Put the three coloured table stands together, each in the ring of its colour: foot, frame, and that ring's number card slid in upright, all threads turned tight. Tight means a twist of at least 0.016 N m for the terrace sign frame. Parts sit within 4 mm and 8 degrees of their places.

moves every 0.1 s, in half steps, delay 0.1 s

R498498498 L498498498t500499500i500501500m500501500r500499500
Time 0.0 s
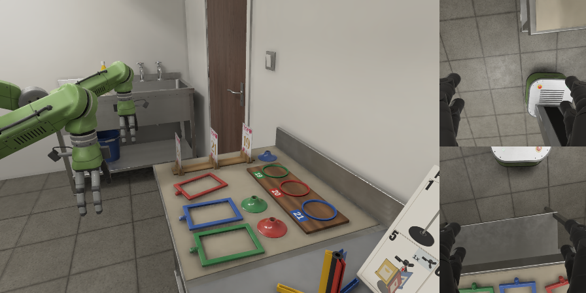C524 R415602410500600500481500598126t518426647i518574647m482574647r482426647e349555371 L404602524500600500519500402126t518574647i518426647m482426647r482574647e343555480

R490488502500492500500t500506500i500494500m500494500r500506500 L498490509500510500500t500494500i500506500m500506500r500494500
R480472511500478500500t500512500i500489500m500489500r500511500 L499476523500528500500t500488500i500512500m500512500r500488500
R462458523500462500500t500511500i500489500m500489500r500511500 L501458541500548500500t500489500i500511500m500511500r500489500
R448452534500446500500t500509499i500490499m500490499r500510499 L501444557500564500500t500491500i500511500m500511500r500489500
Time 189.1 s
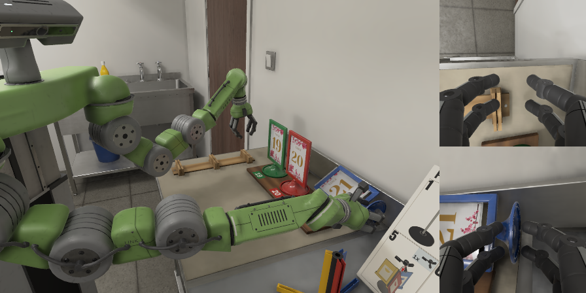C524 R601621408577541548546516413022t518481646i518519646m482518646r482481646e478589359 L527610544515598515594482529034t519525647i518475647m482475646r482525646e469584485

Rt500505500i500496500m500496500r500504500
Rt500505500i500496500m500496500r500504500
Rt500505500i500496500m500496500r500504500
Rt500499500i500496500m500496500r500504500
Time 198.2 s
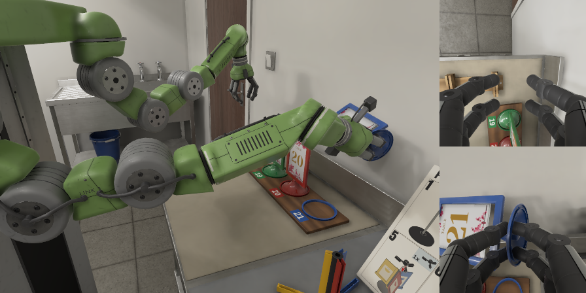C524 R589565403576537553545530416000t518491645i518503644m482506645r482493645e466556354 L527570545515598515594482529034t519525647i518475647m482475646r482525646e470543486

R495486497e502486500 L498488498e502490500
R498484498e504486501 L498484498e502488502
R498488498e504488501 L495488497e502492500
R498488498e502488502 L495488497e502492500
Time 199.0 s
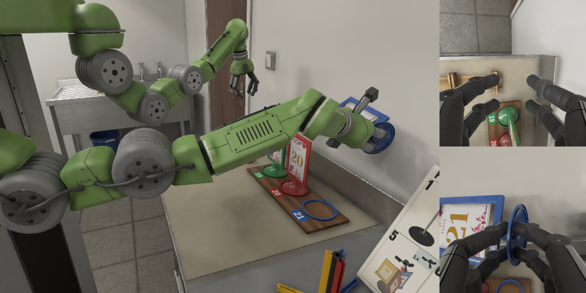C524 R589560403576538554545530416000t519491645i518503644m482506645r482493645e466551354 L527565545515598515594482529034t519525647i518475647m482475646r482525646e470539486

R498490498e504490501 L498490498e502494500
R495490497e502490500 L498490498e502494502
R496490499e502490500 L498490498e502494500
R496490499e504490501 L495490497e502494500
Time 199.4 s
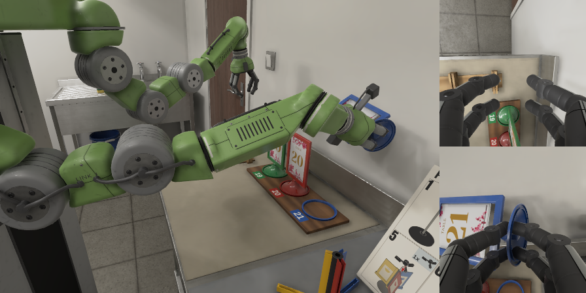C524 R589558403576538554545530416000t519491645i518503644m482506645r482493645e466549354 L527563544515598515594482529034t519525647i518475647m482475646r482525646e470537486

R496490499e504490501 L495490497e502494500
R497486497e504490501 L498488498e502490500
R497486497e504490501 L498488498e502490500
R498488498e502490502 L497488497e502492500
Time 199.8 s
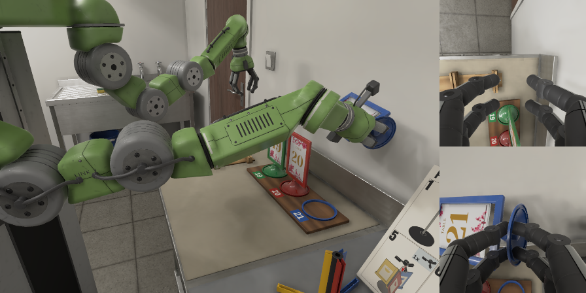C524 R589557403576538554545530416000t519491645i518503644m482506645r482493645e466548354 L527562545515598515594482529034t519525647i518475647m482475646r482525646e470535486

R496492499e502490502 L495490497e502494500
R496490499e502490500 L496490499e502494500
R495490497e502490500 L496490499e502494502
R495490497e502490500 L497490497e502494500
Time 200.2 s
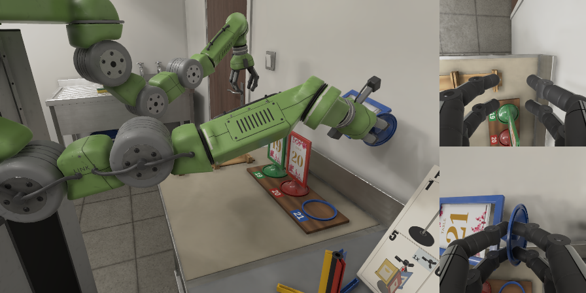C524 R589555404576538554545530416000t519491645i518503644m482506645r482493645e466546354 L527560545515598515594482528034t519525647i518475647m482475646r482525646e469534485

R498488498e504488501 L497486497e502490500
R498488498e504488501 L497488497e502490500
R496486499e502488502 L498486498e502490502
R495488497t499522487i501475484m501470481r501531480e502490500 L496488499e502492502
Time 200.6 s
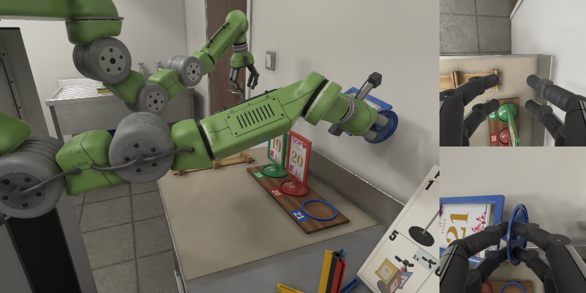C524 R589553404576537554545530416000t519491645i518503644m482506645r482493645e466544354 L527558544515598515594482529034t519525647i518475647m482475646r482525646e469532485

R495488497e502490502 L496488499e502494500
R495490497e504492501 L495492497e502494500
R498492498e504492501 L497490497e502494500
R498492498e504492501 L497490497e502494500
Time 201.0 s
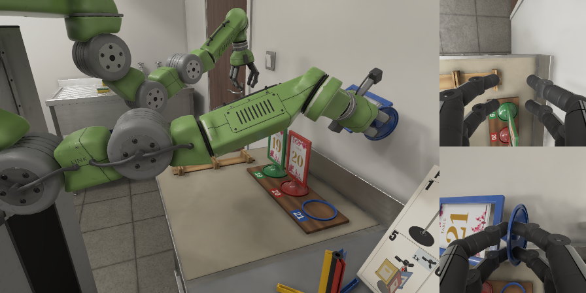C524 R588551403576538554545530416000t519491645i518504644m482506645r482493645e466542354 L527556545515598515594482529034t519525647i518475647m482475646r482525646e469530485

R496490499e502490502 L498490498e502494502
R496490499e502490502 L498492498e502494502
R496492499e502492502 L496492499e502494500
R495488497e504490501 L495488497e502494500
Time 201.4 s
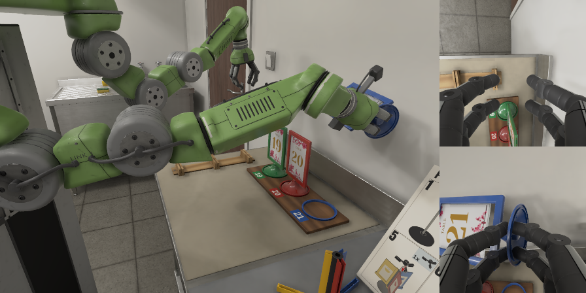C524 R589550404576538553545530416000t519491645i518504644m482506645r482493645e466541354 L527555545515598515594482529034t519525647i518475647m482475646r482525646e470528486

R495488497e504490499 L495488497e502494500
R497490497e504490501 L497490497e502494500
R498492498e504492501 L497492497e502494500
R498490498e504492501 L498490498e502494502
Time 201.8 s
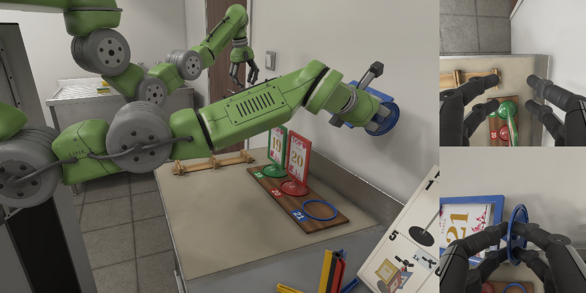C524 R589548403576538554545530416000t519491645i518504644m482506645r482493645e466539354 L527553544515598515594482529034t519525647i518475647m482475646r482525646e469527485

R496494499e502494502 Le502496502
R495494497e502494500 L496494499e502498500
R495492497e502494500 L495494497e502496500
R495490497e504492501 L495490497e502496500
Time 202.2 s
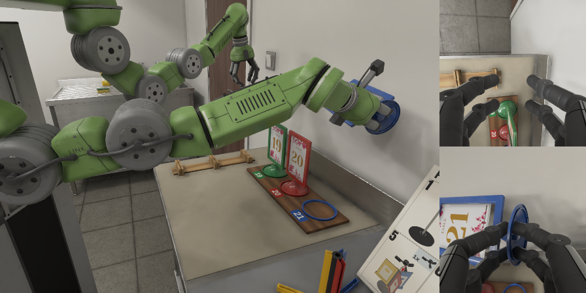C524 R589547403576538554545530416000t519491645i518504644m482506645r482493645e466538354 L527552545515598515594482529034t519525647i518475647m482475646r482525646e470526486

R496492499e504492501 L497490497e502496500
R498492498e504492501 L498492498e502494500
R498492498e504492501 L498492498e502494500
R496492499e502492502 L495492497e502496500
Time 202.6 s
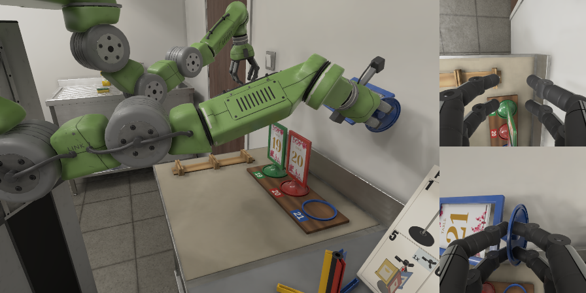C524 R589546403576538554545530416000t519491645i518504644m482506645r482493645e466537354 L527551544515598515594482529034t519525647i518475647m482475646r482525646e470525485

R496492499e502492500 L495492497e502496500
R495492497i501475485m501470481r501531480e502492502 L497490497e502496502
R495492497e504492499 L498490498e502494502
R497492497e504492501 L498492498e502494500
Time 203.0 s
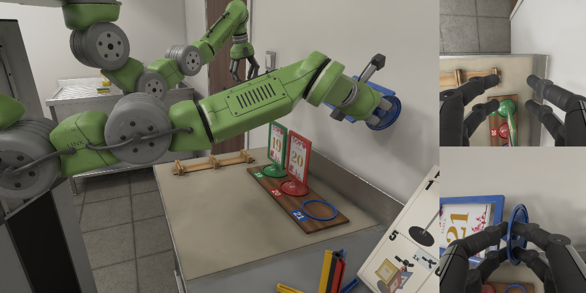C524 R589545404576537554545530416000t519491645i518504644m482506645r482493645e466535354 L527550544515598515594482529034t519525647i518475647m482475646r482525646e470523485

R498492498e504492501 L495492497e502496500
R496492499e502494502 L495494497e502498500
R496492499e502494502 L498492498e502496500
R495492497e504492501 L498492498e502494502
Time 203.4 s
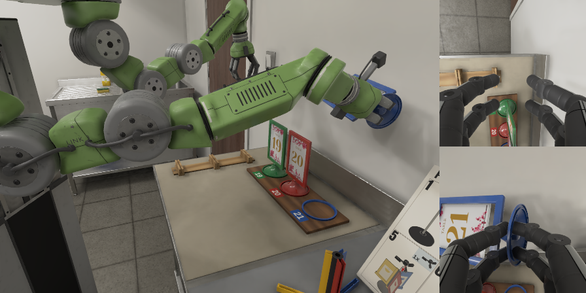C524 R589543403576538554545530416000t519491645i518504644m482506645r482493645e466534354 L527549544515598515594482529034t519525647i518475647m482475646r482525646e469522485

R495492497e504492501 L495492497e502496500
R495492497i501474484m501470481r501531480e504492501 L495492497e502496500
Ri501474484m501470481r501531480e504490501 Le502496500
R498496498i501475484m501470481r501531480
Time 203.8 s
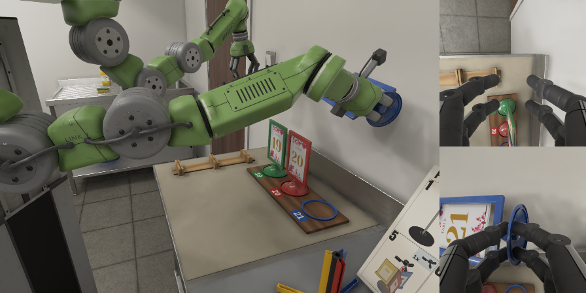C524 R589542403576538554545530416000t519491645i518504644m482506645r482493645e466533354 L527547544515598515594482529034t519525647i518475647m482475646r482525646e469521485

Ri501475485m501470481r501531480
Ri501475485m501470481r501531480
Ri501474484m501470481r501531480
Ri501474484m501470481r501531480
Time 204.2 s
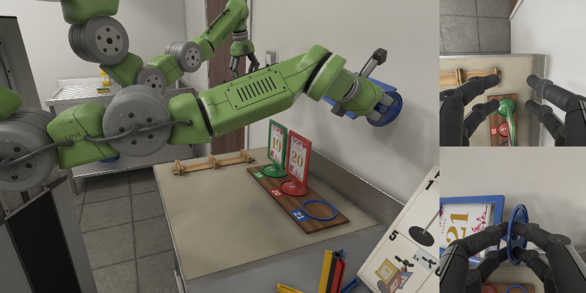C524 R589542404576538554545530416000t519491645i518504644m482506645r482493645e466532354 L527547545515598515594482529034t519525647i518475647m482475646r482525646e469521485

R493500497502500500500i501474484m501470481r501531480 L497498495498498500500
R483510496508500500500i501475485m501470481r501531480 L500502480494492501500
R472522496515498503500i501475485m501470481r501531480 L502508463488488503500
R462534494519496504500i501474484m501470481r501531480 L505512448482482502500
R457540493523496503500i501474484m501470481r501531480 L507514439478478503500
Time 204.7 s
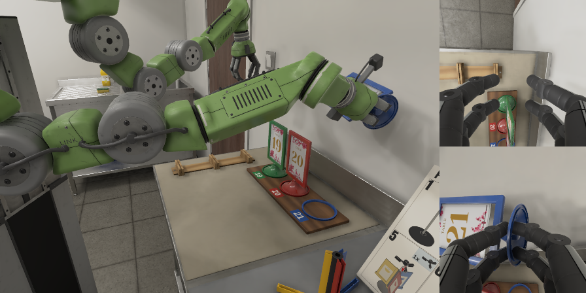C524 R586545404575535556545535418000t519491645i518504644m482506645r482493645e464536353 L527548541513599511593484534034t519525647i518475647m482475646r482525646e470519484

R454544494526496505500i501474484m501470481r501531480 L506518437477476505500
R452544494528496504500i501475484m501470481r501531480 L507518439477474505500
R452546496528496504500i501475484m501470481r501531480e480532492 L509516439479476505500e508502490
R454550496526496505500i501474485m501470481r501531480 L509516439478476503500e508512492
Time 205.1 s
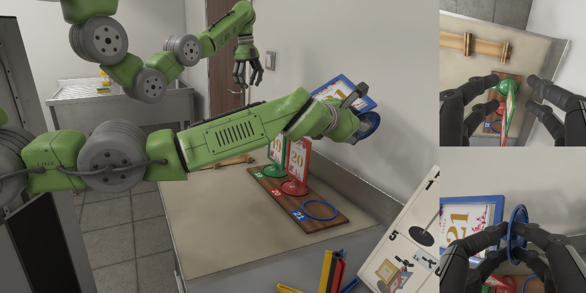C524 R577554403573527563546550427000t519491645i518504644m482506645r482493645e455547349 L529553528509600496585494552034t519525647i518475647m482475646r482525646e470515480

R456548495526496505500i501474485m501470481r501531480 L507518439476476503500e504510491
R456552495526496505500i501474484m501470481r501531480e485536495 L506520437477476505500e504506491
R460548497526496505500 L508516437477476505500e502506489
R460550495525496503500e487524497 L508516437476476503500e499512488
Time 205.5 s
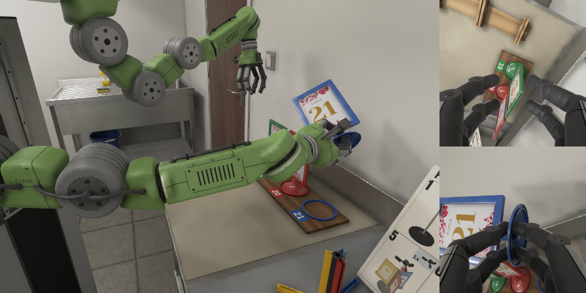C524 R568565402570517570545565439000t519491645i518504645m482506645r482493645e447555347 L532557514508598482575506566034t519525647i518475647m482475646r482525646e470517477

R460558495523496503500 L507516431476476503500e497518484
R464552496523498503500e487526497 L508510424478476503500e495516479
R465558498524496505500e494514499 L506508417479478505500e494520473
R467552497523496503500 L509498412480480504500
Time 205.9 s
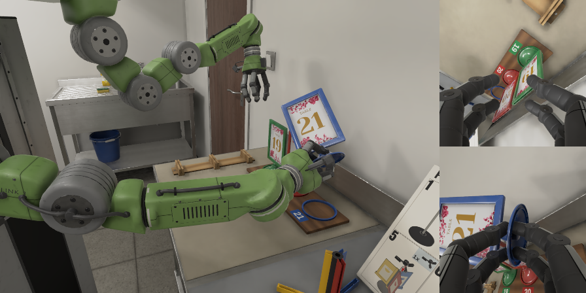C524 R560577402568507573544576452000t519491645i518504645m482506645r482493645e441562345 L534561499510594467561520576034t519525647i518475647m482475646r482525646e469521473

R464558496522496505500e496520499 L509496410484484503500e493516467
R466554495521498503500e500510500 L509490412488488501500e495518466
R467554497523498503500 L509484412490492500500
R467552499521496503500e502518502 L507480412490492502500e496510466
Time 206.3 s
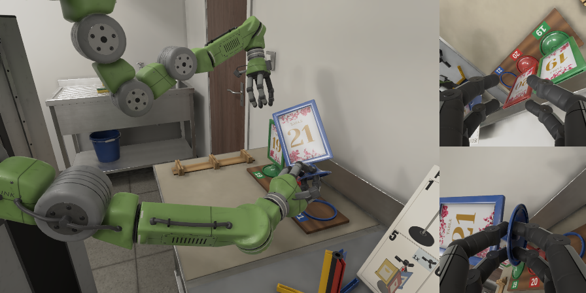C524 R553588401566497575543584466000t519491645i518504645m482506645r482493645e439564345 L537560480513590458551530581034t519525647i518475647m482475646r482525646e466524465

R473544498517496502500e506510501 L507478412492492502500e499514467
R481532496513498503500 L507480414492494502500e499514467
R489514498 L507480412492494502500
R494502499504500499500 L509478412492494500500
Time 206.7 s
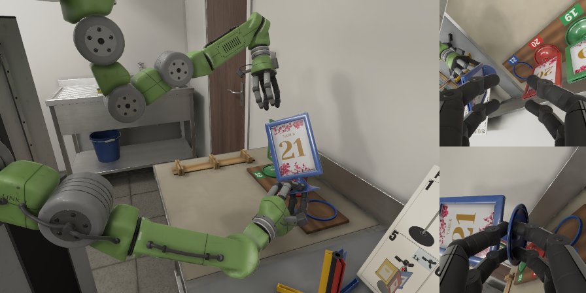C524 R548598401565489575542588477000t519491645i518504645m482506645r482493645e440568345 L539556464514588455546535582034t519525647i518475647m482475646r482525646e465527458

L507478412492494500500
Ri501474484m501470481r501531480 L506480417492494502500
Ri501474484m501470481r501531480 L504482427494494501500
Ri501474484m501470482r501531481 L504488444496496501500
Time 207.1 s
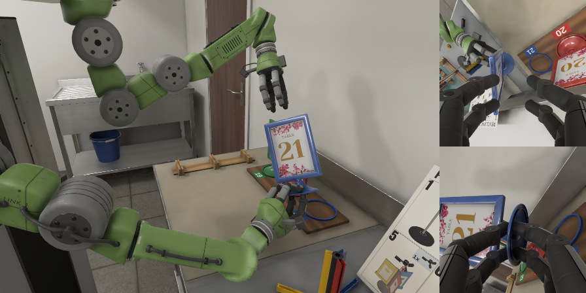C524 R547599401565487575542589479000t519491645i518504645m482506645r482493645e440569345 L541551443516585450541540582034t519525647i518475647m482475646r482525646e464529451

Ri501474484m501470482r501531481 L501494469496498501500
Ri501474484m501470482r501531481
Ri501474484m501470481r501531480
Ri501474484m501470481r501531480
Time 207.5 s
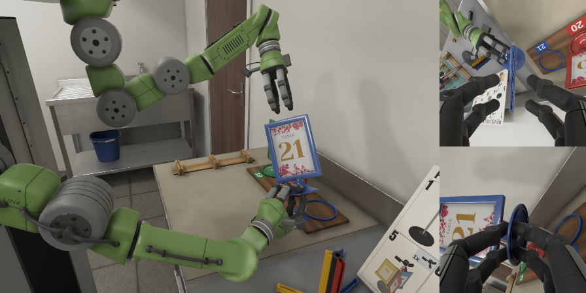C524 R547599401565487575542589479000t519491645i518504645m482506645r482493646e440569345 L542550435516584449539542582034t519525647i518475647m482475646r482525646e465530448

Ri501474484m501470481r501531480
Ri501474484m501470481r501531480 Lt500499500i500501500
Ri501474484m501470481r501531480e504498499 L498502492t500494500i500505500m500505500r500495500e506516499
Ri501474484m501470481r501531480 L501512485502500498500
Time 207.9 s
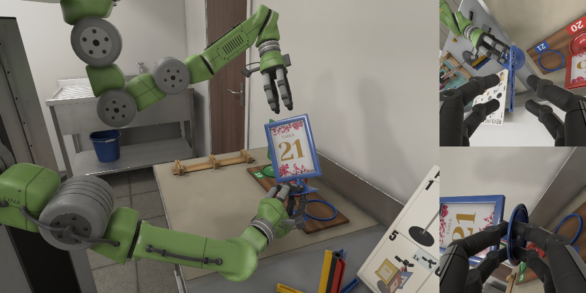C524 R547599401565487575542589479000t519491645i518504645m482506645r482493646e440569345 L542550435516584449539542582033t519525647i518475647m482475646r482525646e464530448

Ri501474484m501470481r501531480 L504524481t500494500i500505500m500505500r500495500
Ri501474484m501470481r501531480 L505532476t500494500i500505500m500505500r500495500
Ri501474484m501470481r501531480 L503532477t500494500i500505500m500505500r500495500
Ri501474484m501470481r501531480 L502524483t500494500i500505500m500505500r500495500
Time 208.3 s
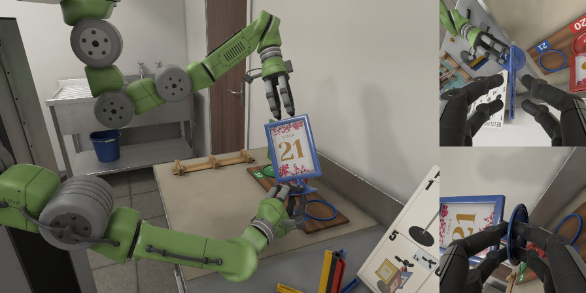C524 R547599401565487575542589479000t519491645i518504645m482506645r482493646e440569345 L543555432517584449540542582019t519517647i518481647m482481646r482519647e465536447

Ri501474484m501470481r501531480 L500514490t500494500i500505500m500505500r500495500
Ri501474484m501470481r501531480 Lt500494500i500505500m500505500r500495500
Ri501474484m501470481r501531480 Lt500494500i500505500m500505500r500495500
Ri501474483m501470481r501531480 Lt500500499i500501499m500502500r500495500
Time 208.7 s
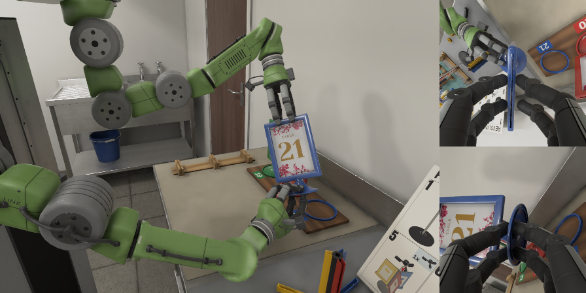C524 R547599401565487575541589479000t519491645i518504645m482506645r482493646e440569345 L544559430517584449540542582007t519510647i518487647m482486647r482513647e465539446

Ri501474483m501470481r501531480 Li500500499m500500499r500495500
R498498498500500500500i501474484m501470481r501531480 L497498497t500496499i500503499m500502500r500499500
Ri501474484m501470481r501531480 Lt500486495i500517493m500516493r500487493
Ri501474484m501470481r501531480 L497498497500504498500t500478490i500530485m500529485r500474485
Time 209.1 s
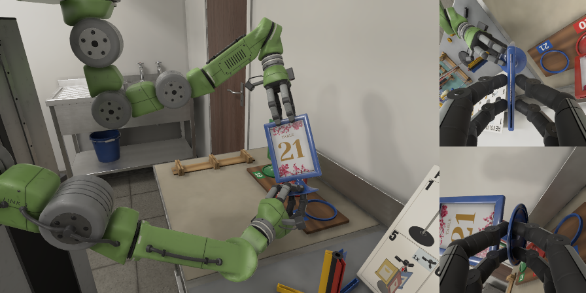C524 R547599401565487575541589479000t519491645i518504644m482506645r482493646e440569345 L544559430517584449540542582007t519509647i518486647m482487647r482510647e465539446

Ri501474484m501470481r501531480 L498498498501506496500t500474484i500537477m500535478r500467478
Ri501474484m501470481r501531480 L496498499503508495500t500475485m500534479r500468479
R498498498i501474484m501470481r501531480 L496498499503508493500i500536478
Ri501474484m501470481r501531480 L498498498501508494500r500468480
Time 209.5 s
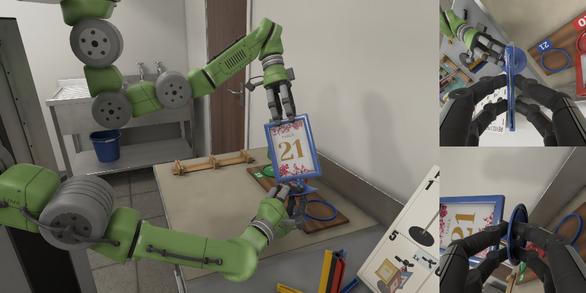C524 R547599401565487575541589479000t519491645i518504644m482506645r482493646e440569345 L544559429516585449544540581003t519506646i518488647m482490646r482508646e466539446

Ri501474484m501470481r501531480 L498498498501506496500
Ri501474484m501470481r501531480 L498496498502504498500
Ri501474484m501470481r501531480
Ri501474484m501470481r501531480
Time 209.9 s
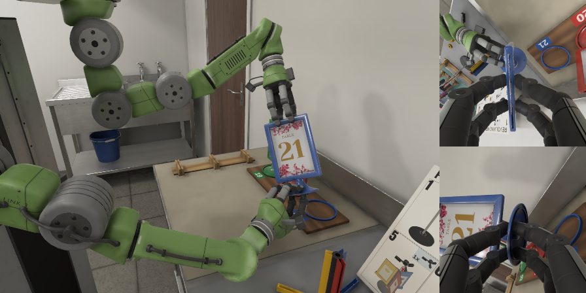C524 R548599401565487575542588479000t519491645i518503644m482506645r482493646e440569345 L544559430517584449548538579003t519506646i518488647m482490646r482509646e466540446

Ri501474484m501470481r501531480
Rt499521487i501475485m501471482r501530481
Rt500511495i501487494m501485493r501515493
Rt500499500i500499500m500499500r500501500
Ri500501500m500501500r500499500
Rt500499499i500502499m500501499r500499499
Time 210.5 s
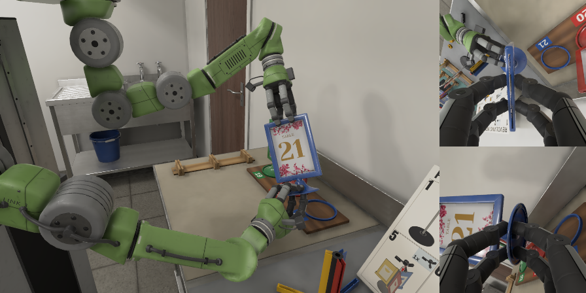C524 R547599401565487575541589479000t519490645i518504645m482507646r482492646e440569345 L544559429517584449548538579003t519506646i518488647m482490646r482509646e466540446

Rt500499499i500502499m500501499r500499499
Rt500498500i500503500m500502500r500498500
Rt500489501i500515501m500513500r500488500
Rt500487502i500516502m500515501r500486501
Rt500492501i500513502r500489500 Lt499476485i500537477m500533480r500469481
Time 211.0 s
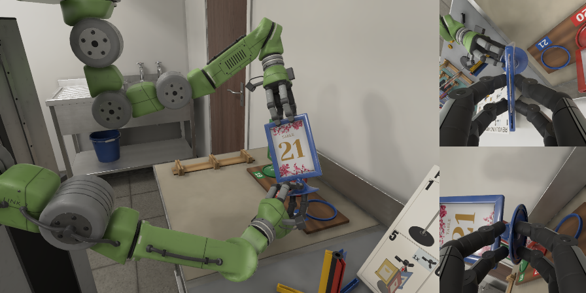C524 R548599401565487575541589479017t519481646i518514645m482515646r482484646e440569345 L544559430517584449549538579003t519506646i518488647m482490646r482508646e466540446

Rr500495500
hold
Ri500502500
R490498492i500501500
R479500480
